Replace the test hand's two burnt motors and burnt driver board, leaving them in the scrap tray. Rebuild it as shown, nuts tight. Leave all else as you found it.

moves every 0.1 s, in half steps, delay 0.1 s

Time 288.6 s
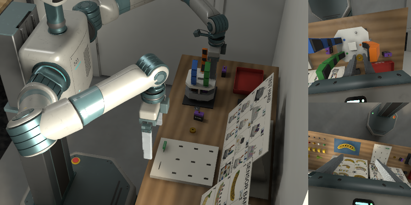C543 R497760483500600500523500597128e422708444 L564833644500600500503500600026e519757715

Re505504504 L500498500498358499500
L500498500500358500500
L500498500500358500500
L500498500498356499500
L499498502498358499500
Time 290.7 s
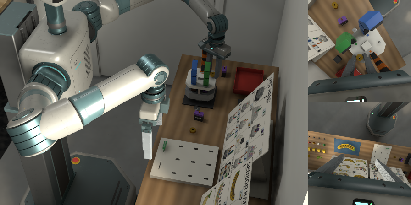C543 R497760483500600500523500597128e422708444 L564833644500600500443500582032e519757716

Re506504502 L497498500500644500500
L497498500500644500500
L497496500501644498500
L499500502501644498500
L499498502501644498500
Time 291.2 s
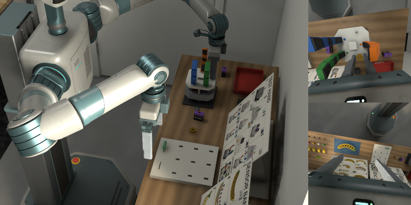C543 R497760483500600500523500597128e422708444 L564833643500600500542500591032e519756715

L499498502500642500500
L497498500500642500500e503502497
L497498500500642500500
L497498500501644498500
L497500500501644498500e502500494
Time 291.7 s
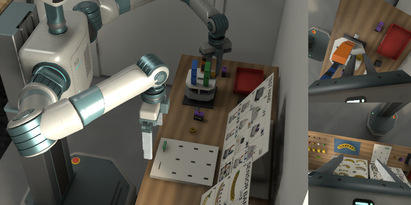C543 R497760483500600500523500597128e422707444 L564832644500600500599500510032e519757716

L500500500501644498500
L500498500500642500500
L500496500500642500500e503500497
L499496502500642500500
L497498500500644500500
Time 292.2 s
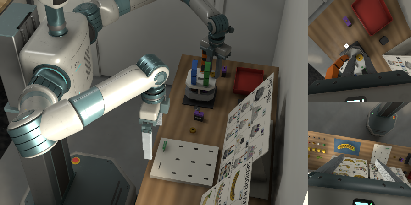C543 R497760483500600500523500597128e422708445 L564833643500600500559500419032e519757715

L497500500500644500500e501502498
L497500500500644500500
L499498502500642500500
L499498502500632500500e501500498
L499498502500594500500
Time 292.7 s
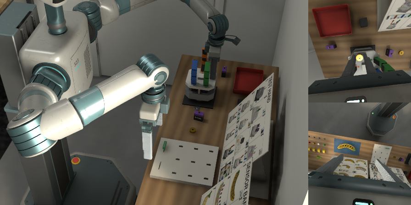C543 R497761483500600500523500597128e422708444 L564833643500600500461500408032e519757715

hold
hold
hold
L497498500498502499500
hold
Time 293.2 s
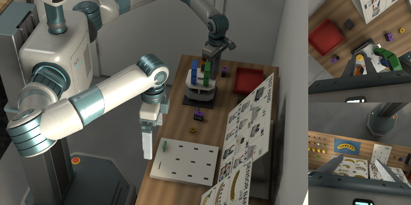C543 R497761483500600500523500597128e422708444 L564833644500600500434500425032e519757715

hold
hold
L500498500500488500468
L500498500500472500500
L499498502500434500500
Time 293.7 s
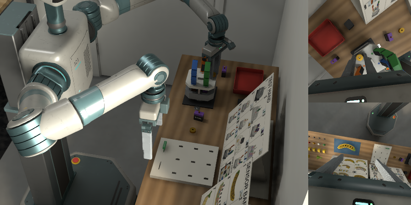C543 R497760483500600500523500597128e422708444 L564833644500600499436500423026e519757716

Re503500503 L499498502500398500500e504498495
L499498502500370500500
L499498502500360500500
L499498502500358500500e503500497
Re506502502 L499498502500358500500
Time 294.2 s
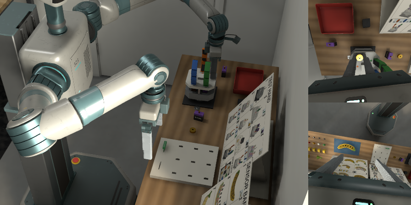C543 R497761483500600500523500597128e422708444 L564833644500600500510500400026e519757716

L499498502500356500500e503496497
Re506506502 L500498500500356500500
L500498500500356500500e503496497
L500498500500356500500
L499498502500356500500e501494496
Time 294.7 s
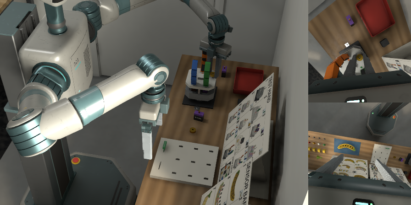C543 R497760483500600500523500597128e422707444 L564833644500600500591500458026e519757715

L499498502498358499500
L499498502498358499500
L499498502498356499500e501500498
L499498502498356499500
L500498500500356500500e503496497
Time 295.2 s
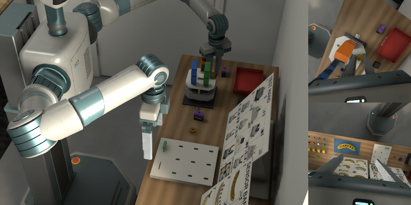C543 R497760483500600500523500597128e422708445 L564833644500600500582500557026e519757715

L500498500500356500500
L500498500500356500500
L500498500498358499500e501498498
L499498502498358499500
L499498502498358499500
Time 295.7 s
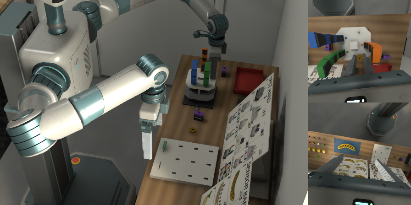C543 R497760483500600500523500597128e422707444 L564833644500600500493500600026e519756715

L499498502500356500500e501496496
L499498502500356500500
L500498500498356499500
L500498500498358499500
R499498502 L500498500498368499500e501494498
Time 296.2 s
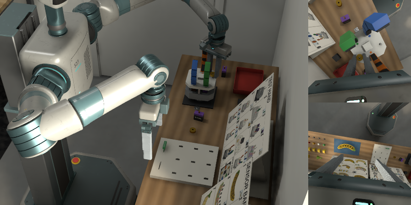C543 R497761483500600500523500597128e422709445 L564832644500600500410500544026e519756715

L499498502498406499500
L499498502500448500500
hold
hold
hold
